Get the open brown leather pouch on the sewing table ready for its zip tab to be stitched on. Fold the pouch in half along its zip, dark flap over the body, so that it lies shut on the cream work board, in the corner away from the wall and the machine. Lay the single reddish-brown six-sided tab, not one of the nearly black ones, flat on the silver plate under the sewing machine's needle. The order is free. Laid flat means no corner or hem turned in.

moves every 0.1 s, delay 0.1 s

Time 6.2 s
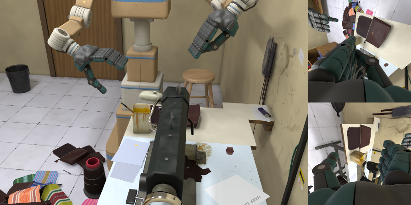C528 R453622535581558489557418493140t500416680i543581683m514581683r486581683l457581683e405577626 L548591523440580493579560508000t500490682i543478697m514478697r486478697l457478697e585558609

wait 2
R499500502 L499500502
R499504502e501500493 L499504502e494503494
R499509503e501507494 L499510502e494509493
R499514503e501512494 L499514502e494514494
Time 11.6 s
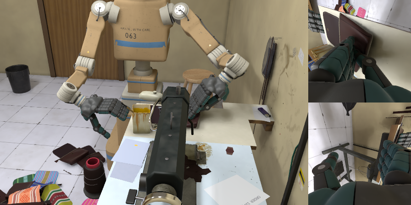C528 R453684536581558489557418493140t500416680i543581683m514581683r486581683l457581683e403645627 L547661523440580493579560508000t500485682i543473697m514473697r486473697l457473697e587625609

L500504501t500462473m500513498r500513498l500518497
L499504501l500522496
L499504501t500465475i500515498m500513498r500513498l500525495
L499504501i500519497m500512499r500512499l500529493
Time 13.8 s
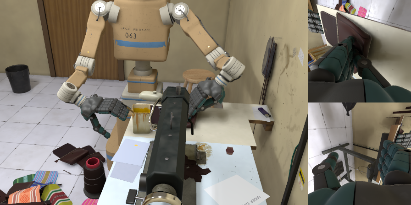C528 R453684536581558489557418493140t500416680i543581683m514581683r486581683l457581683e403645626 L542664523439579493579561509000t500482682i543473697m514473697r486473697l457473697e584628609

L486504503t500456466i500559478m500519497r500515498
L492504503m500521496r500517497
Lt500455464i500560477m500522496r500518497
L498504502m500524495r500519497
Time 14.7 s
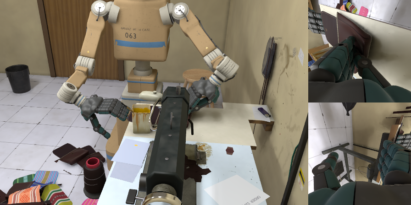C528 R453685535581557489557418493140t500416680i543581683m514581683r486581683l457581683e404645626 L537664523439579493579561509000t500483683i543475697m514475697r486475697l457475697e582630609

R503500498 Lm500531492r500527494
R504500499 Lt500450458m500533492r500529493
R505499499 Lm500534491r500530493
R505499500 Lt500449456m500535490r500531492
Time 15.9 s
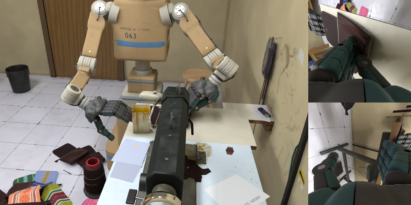C528 R458686533581557489557418493140t500416680i543581683m514581683r486581683l457581683e407643624 L537664523439579493579561509000t500484683i543476697m514476697r486476697l457476697e582630609

Lm500546484r500543486
Lm500548484r500544486
Lm500549483r500545485
R499496501 Lt500447454m500550482r500546484
R499491501 Lt500448455m500551481r500547483
R498486501 Lt500447454m500552481r500548483
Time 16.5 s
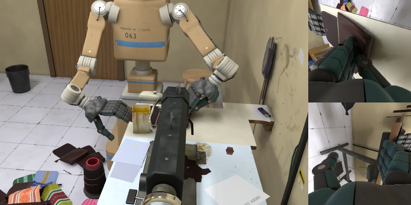C528 R458685533581557489557418493140t500416680i543581683m514581683r486581683l457581683e407644624 L537663523439579493579561509000t500485683i543477697m514477697r486477697l457477697e582630609

R499483501 Lt500448455m500553480r500549482
R503483501 Lt500447454m500554479r500550481
R508483500 Lt500447455m500555478r500551481
R516486499 Lt500447454m500556478r500552480
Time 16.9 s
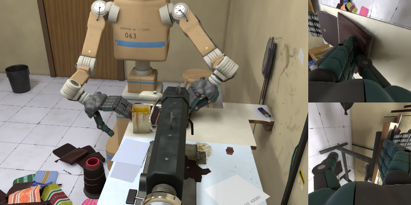C528 R459679533581558489557418493140t500416680i543581683m514581683r486581683l457581683e406644624 L537663523439579493578561509000t500485683i543477697m514477697r486477697l457478697e582630609

R524490498 Lt500447455r500553479
R531494498 Lt500447454m500556477r500554479
R534496498 Lt500447455r500555478
R533495498500500499500 Lt500447454r500556478
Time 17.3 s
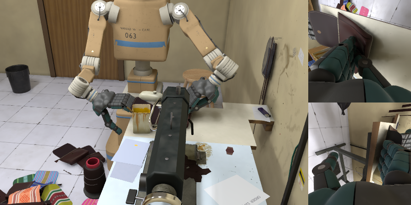C528 R470676532581558489557418492140t500416680i543581683m514581683r486581683l457581683e412643623 L537663523439579493578561509000t500485683i543478697m514477697r486477697l457478697e582630609

R529491498500501498500 Lt500447455r500556477
R524488498499500498500 L501504503t500447454
R523486497499500498500 L501503503t500447455
R522488497500500498500 Lt500447454
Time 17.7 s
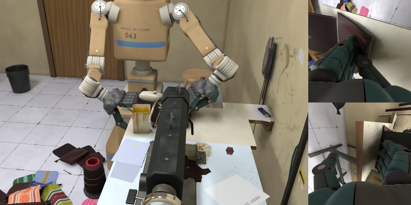C528 R482673530582556489556417493140t500416680i543581683m514581683r486581683l457581683e420642621 L537663523439579492578561509000t500485684i543478697m514478697r486478697l457478697e582630609

R521492498 Lt500447455
R520496499 Lt500447454
R518501499 Lt500447455
R515506499 Lt500447454
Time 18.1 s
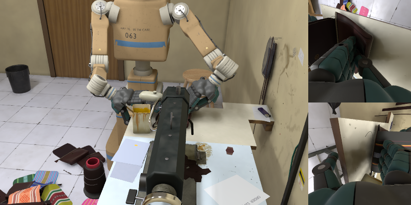C528 R492670528583555489554416492140t500416680i543581683m514581683r486581683l457581683e425639618 L537663523439579492579561509000t500485684i543478697m514478697r486478697l457478697e582630609

R511508499500500501500 Lt500447455
R506510500500500502500 Lt500446454
R503513502 Lt500447455
R501514502 Lt500446454
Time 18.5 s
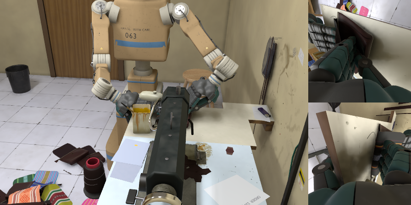C528 R497674527583555489555417492140t500416680i543582683m514582683r486582683l457582683e429637617 L537663523439579492579561509000t500485684i543478697m514478697r486478697l457478697e582630609

R499513502500501502500 Lt500447455
R498510502l500500501 Lt500446454
R498510502500500502500l500499501 Lt500447455
R499509502i500497501m500497501r500497501 Lt500446454r500525494
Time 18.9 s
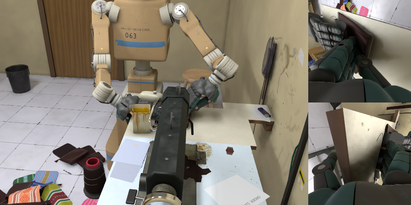C528 R497679527582555489555417493143t500416680i543584683m514584683r486584683l457584683e429638617 L537663523439579492579561509000t500485684i543478697m514478697r486478697l457478697e582630609

Ri500495502m500495502r500495502l500495502 Lt500447455r500511498
R499507503i500493502m500493502r500493502l500494502 L500504502t500447454r500508499
Ri500492503m500492503r500492503l500492503 L500504502t500447455r500507499
Ri500491503m500491503r500491503l500491503 L499499501500500500500t500447454
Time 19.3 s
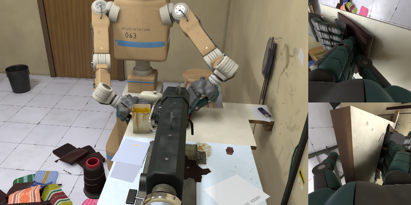C528 R497679527583555489554416493145t500416680i543586682m514586682r486586682l457586682e429637617 L537663523439579492579561509000t500485684i543477697m514477697r486477697l457478697e582630608

Ri500490503m500490503r500490503l500491503 L500497501t500447455r500509498
Ri500490503m500490503l500490503 L502495502501500498500t500447454m500538489r500507499
Ri500490502m500490502r500490502l500490502 L511490501t500447455m500515497
Ri500489502m500489502r500489502l500490502 L522484499t500447454m500509498
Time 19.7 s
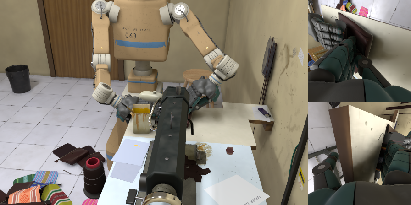C528 R497679527583554489554416493143t500416680i543584683m514584683r486584683l457584683e429637617 L538662523440580493579561509000t500485683i543477697m514477697r486477697l457477697e582629608

Ri500489502m500489502r500489502l500489502 L524477498t500447455i500553480m500508499r500507499
L516471499t500447454i500522495m500507499r500507499
R497509503i500490502m500490502r500490502 L497472501t500459470i500513498
Rl500491502 L477479503t500469480i500511498m500507499r500507499l500525494
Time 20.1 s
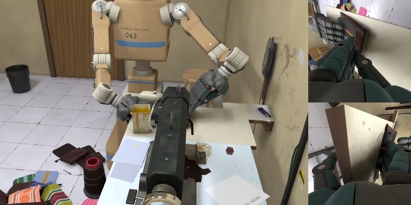C528 R497679527583554489554416493141t500416680i543582683m514582683r486582683l457582683e429637617 L546652522440580493579560509000t500483683i543475697m514475697r486475697l457475697e587623607

Rl500491502 L467495505t500474484m500507499r500507499l500515497
L469512504i500512498m500507499r500507499l500513498
L480523503t500477484m500506500r500506500l500514498
Ri500490502m500490502r500490502 L492528502t500477484l500514498
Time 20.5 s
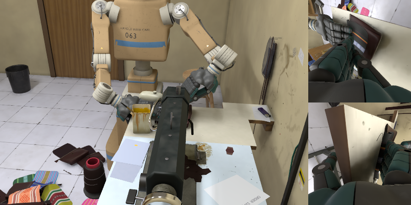C528 R497679527583554489554416493140t500416680i543582683m514582683r486582683l457582683e429637617 L534653523441580493580560509000t500482682i543471697m514471697r486471697l457472697e582626606

Rl500491502 L498526502t500478484m500506500r500506500
L500522502t500477482m500508499r500508499
L500513501t500475482m500509499r500509499l500515498
Lt500472480i500516498l500517497
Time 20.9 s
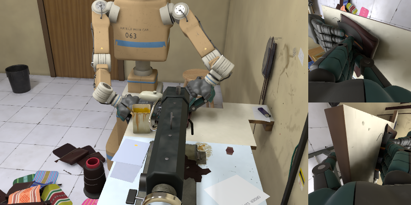C528 R498678527583554489554416493140t500416680i543581683m514581683r486581683l457581683e429637617 L533664524440580493579561509000t500483682i543472697m514472697r486472697l457472697e580631608

L500504501500499499500t500468478i500518497m500510499r500510499l500520497
Lt500464474i500521496m500513498r500513498l500522496
Rl500491503 Lt500462473i500523496m500516498r500516498l500525495
R496506503 Lt500459469i500525495m500519497r500519497l500527494
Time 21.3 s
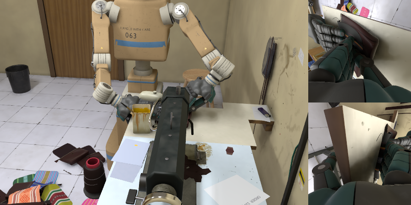C528 R498678527583554489554416493140t500416680i543581683m514581683r486581683l457581683e429637617 L533664524439579493579561509000t500483682i543472697m514472697r486472697l457472697e580631608

R496499503 Lt500458469i500528494m500520496r500520496l500529493
R496490503501500503500 Lt500463474i500531493m500522496r500522496l500532492
R496482504500500500500 L500504501t500472482i500533492m500523495r500523495l500534491
R492480508499500498500i500496501m500496501r500496501l500496501 Lt500476485i500536491m500528494r500528494l500537490
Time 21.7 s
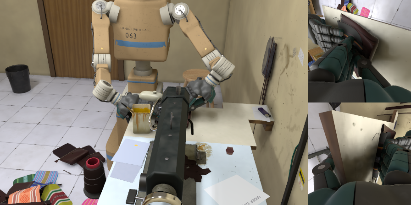C528 R497676528583555489555417492134t500416680i543575685m514575685r486575685l457575685e429637617 L533664524439579493578562509000t500482682i543472697m514472697r486472697l457472697e580631608

R486484515499499498500i500501500m500502500r500502500l500500501 Li500538490m500530493r500530493l500539489
R486494516i500506499m500507499r500507499l500506499 Lt500476485i500539489m500530493r500530493l500540489
R491505512500498500500i500507498m500508498r500508498l500507498 Lt500475484i500541488m500531492r500531492l500542488
R496512507501499502500i500506498l500506498 Lt500475485i500542487m500532492r500532492l500543487
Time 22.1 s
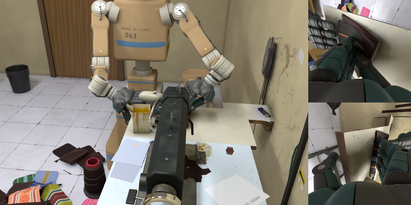C528 R492672533584554489553416494135t500416680i543577685m514577685r486577685l457577685e426643622 L532663524439579493578562509000t500484683i543475697m514475697r486475697l457475697e580631608

R499515504 Lt500473484i500543487m500533492r500533492l500544486
R501515502500500501500 Li500545486m500534491r500534491l500546485
R501515501 Li500546485m500535491r500535491l500547484
R501517502 Lt500473484i500547484m500533491r500533491l500548483
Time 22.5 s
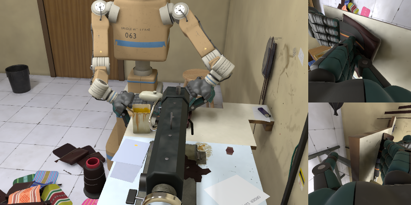C528 R492677534584554489554416495143t500416680i543584682m514584682r486584682l457584682e426644623 L532663523439579493578562509000t500485684i543477697m514477697r486477697l457477697e580631608

R501518502502500503500i500495502m500495502r500495502 Li500548483m500535490r500535490l500550483
R500517502i500492503m500492503r500492503l500492503 Li500550482m500536490r500536490l500551482
R499514502i500489503m500489503r500489503l500489503 Lt500472483i500551481m500537489r500537489l500552481
Ri500487504m500487504r500487504l500487504 Lt500473484i500552481m500539488r500539488l500553480
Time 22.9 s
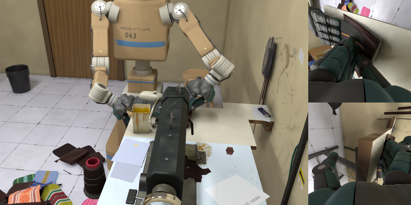C528 R492681534585552489552415495146t500416680i543588682m514588682r486588682l457588682e426644623 L532663523439579493578562509000t500486684i543478697m514478697r486478697l457478697e580631608

Ri500487503m500488503r500488503l500488503 Lt500471483i500553480m500540487r500540487l500554479
Ri500487503m500487503r500487503l500487503 Lt500472483i500554479m500541487r500541487l500555478
R501501501i500487503m500487503r500487503l500487503 Lt500471483i500555478m500542486r500542486
R500492501i500487503m500487503r500487503l500487503 Lm500543485r500543485l500555477
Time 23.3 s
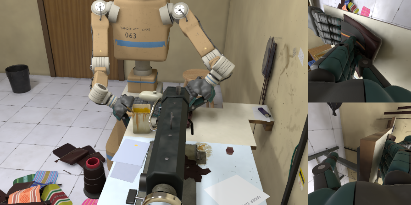C528 R492680534585551490551414494143t500416680i543584683m514584683r486584683l457584683e426644623 L532663523438578492578562509000t500487684i543479697m514479697r486479697l457479697e580631608

R500484501501500505500i500488503m500488503r500488503 Lt500466478i500555477m500544485r500544485l500555477
R501478501501500502500r500492502l500492502 Lt500463476m500545484r500545484
R505477500500500500500i500501500m500497501r500497501l500497501 Lt500458471m500546483r500546483
R511482499i500507499m500505499r500502500l500501500 Lt500455468i500556477m500547483r500547483
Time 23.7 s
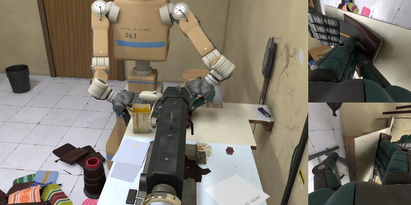C528 R492675534584553490553415493131t500416680i543573685m514573685r486573685l457573685e426644623 L532663523438578493578562509000t500487684i543479697m514479697r486479697l457480697e580631608

R511493499i500509498m500508498r500508498l500504499 Lt500452464m500548482r500548482
R506506501500499502500m500508498r500508498l500507498 Lt500454467m500549481r500549481
R500513501500500502500l500505498 Lt500466478m500550481r500550481
R499514501500500502500l500503499 Lt500470482m500551480r500551480
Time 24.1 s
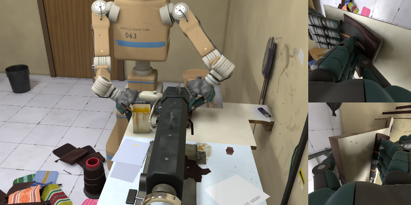C528 R496673533583554490554416494136t500416680i543578684m514578684r486578684l457578684e429643622 L532663523438578493578562509000t500487684i543479697m514479697r486479697l457479697e580631608

R498515502 Lm500552479r500552479
R498515502l500501500 Lt500467480m500553478r500553478l500555477
R498518502 Lt500463476i500555477m500554478r500554478
R498522502l500496501 Lt500460473m500554477r500554477
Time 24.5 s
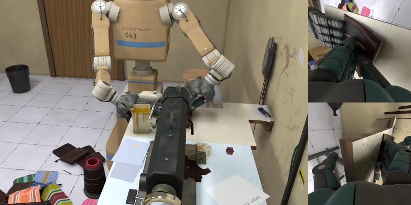C528 R496678533584554490553416494145t500416680i543586682m514586682r486586682l457586682e429643622 L532663523438578492578562509000t500488685i543480696m514480697r486480697l457480696e580631608

R497522502i500492502m500492502r500492502l500493502 Lt500456469m500555477r500555477
Ri500489503m500489503r500489503l500489503 Lt500453466
Ri500486504m500486504r500486504l500486504 Lt500449461
Ri500483505m500483505r500483505l500484505 Lt500457470
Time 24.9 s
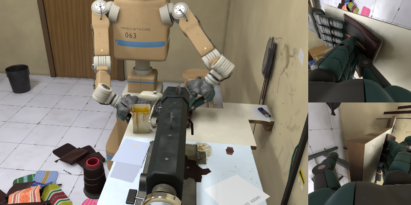C528 R497680533585551490551414495150t500416680i543591680m514591680r486591680l457591680e429642621 L532663523438578492578562509000t500487684i543480697m514480697r486480697l457480696e580631608

Ri500481505m500481505r500482505l500482505 Lt500467479
R495508503i500480505m500480505r500480505l500480505 Lt500470482
R495497504i500479505m500479505r500479505l500479505 Lt500469481
R495488503i500481505m500480505r500481505l500481505 Lt500465478
R494481500501501501500i500484503m500484503r500484503l500485503 Lt500461474
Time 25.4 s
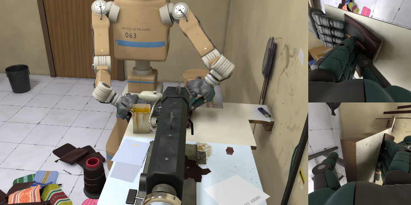C528 R497678533584553490553415494141t500416680i543582683m514582683r486582683l457582683e429642621 L532663523438578492578562509000t500488685i543480696m514480696r486480696l457481696e580631608

R490480492500501500500i500489502m500489502r500489502 Lt500457471
R489483481500502502500i500496500m500496500r500496500l500496500 Lt500453467
R492492477500502504500i500508499m500508499r500506499l500502500 Lt500451463
R494504483500502505500i500512498m500512498r500511498l500510498 Lt500449460
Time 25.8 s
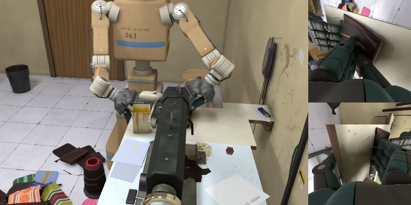C528 R494671528583555489554416492127t500416680i543568686m514568686r486568686l457568686e427639618 L532663523438578493578562509000t500488685i543480696m514480696r486480696l457480696e580631608

R495512491500501504500i500512498m500512498r500512498l500511498 Lt500463476
R497514498500501503500i500508498m500508498r500508498l500508498 Lt500468480
R498515501m500504499r500504499l500505499 Lt500469481
R499517502i500501499m500502499r500502499l500503499 Lt500464477
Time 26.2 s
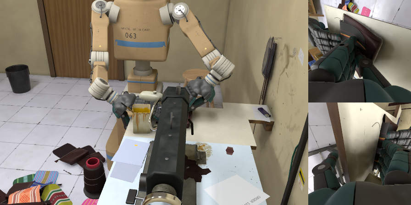C528 R492675523580559488559419491139t500416680i543581684m514581684r486581684l457581684e427633613 L532663523438578493578562509000t500488685i543480696m514480696r486480696l457481696e580631608

R499519503 Lt500460474
R499520503i500495501m500495501r500495501l500496501 Lt500456470
R499519503i500491503m500491503r500491503l500492503 Lt500453467
R498516504501500505500i500488504m500488504r500488504l500489504 Lt500450462
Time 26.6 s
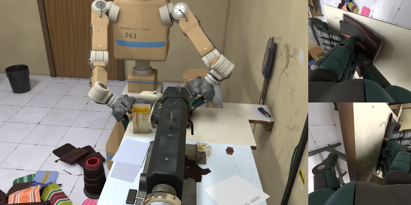C528 R492678522581557487556418492148t500416680i543590681m514590681r486590681l457590681e427631612 L532663523438578492578562509000t500488685i543481696m514481696r486481696l457481696e580631608

Ri500485505m500485505r500485505l500486505 Lt500449461
Ri500482505m500482505r500483505l500484505 Lt500448459
Ri500481505m500481505r500481505l500482505 Lt500463476
Ri500480505m500480505r500480505l500481505 L502503502t500468480
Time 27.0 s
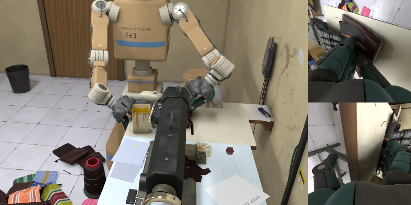C528 R493678522582556487555417492149t500416680i543590681m514590681r486590681l457590681e427631612 L532663523438578492578562509000t500488685i543480696m514480696r486480696l457481696e580631608

R497516505i500479505m500479505r500479505l500480505 L501496502501500498500t500468481
R497511505i500478505m500478505r500479505l500480505 L503488502t500463476
R498502505i500478505m500478505r500478505l500480505 L504481501500500499500t500463477m500528492r500523494
R498494506501500506500i500480504m500480504r500480504l500481504 L505478501t500467480i500525493m500511498r500509498
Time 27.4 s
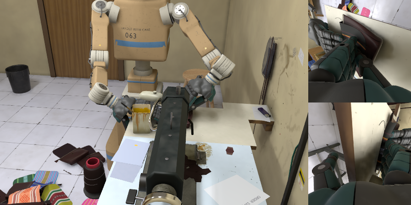C528 R493677522582555487555417492144t500416680i543585683m514585683r486585683l457585683e427631612 L533661523439579493578561510000t500489685i543482696m514482696r486482696l457482696e580630608

R499487505500500505500i500483503m500483503r500483503 L506479501t500469482i500510498m500506499r500506499l500528492
R499482504499500503500i500489502m500489502r500489502 L507483501i500507499m500505499r500505499l500512497
R498478504499500501500i500496500m500496500r500496500l500497500 L505488501i500508499m500506499r500506499l500509498
R497482504i500502500m500502500r500506499l500503500 L502492502m500510498r500510498l500511498
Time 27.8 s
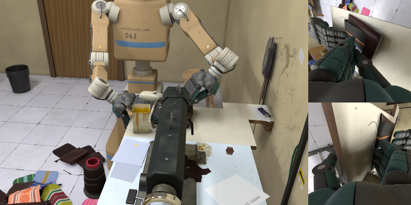C528 R493672522581558487557418491126t500416680i543567686m514567686r486567686l457567686e427633614 L536653523439579493579561510000t500485683i543475697m514475697r486475697l457476697e583626606

R498490503i500511498m500512498r500513498l500512498 Lt500475484i500512498m500509499r500509499l500512498
Ri500513498m500513498r500514498l500514498 Lt500476483m500508499r500508499
R499499502500500499500i500511498m500511498r500511498l500511498 Lt500477483m500508499r500508499
Li500512498m500510499r500510499l500512498
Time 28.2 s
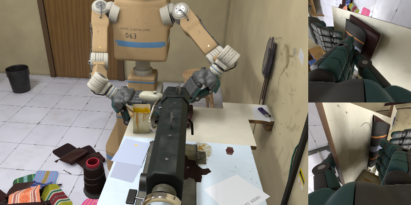C528 R492667523580558487557419491134t500416680i543575685m514575685r486575685l457575685e426634614 L537652523439579493579561510000t500484683i543473697m514473697r486473697l457473697e584625606

Ri500503499m500503499r500503499l500503499 Lt500475481i500511498l500511498
Lt500474480i500510499
R497497503 L502498499499498500500t500473478m500510499r500510499
R486495506 L509496492498493499500t500469475i500511498m500516497r500516497l500511498
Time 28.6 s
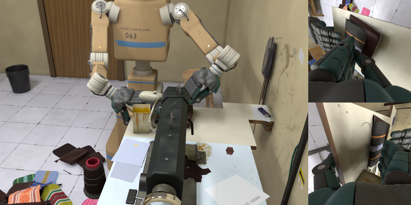C528 R492667523581557487557418491140t500416680i543581684m514581684r486581684l457581684e426634614 L537652523439579493579561510000t500485682i543474697m514474697r486474697l457474697e584625606

R472494509500499501500 L516494484497486498500t500473478i500510498m500514498r500514498l500510498
R461493511500499502500 L522493477497480498500t500473478i500510498m500511498r500511498l500510498
R455491513500500502500 L527492472496477497500t500473477
R452492514501500503500 L530492469495475497500t500471476
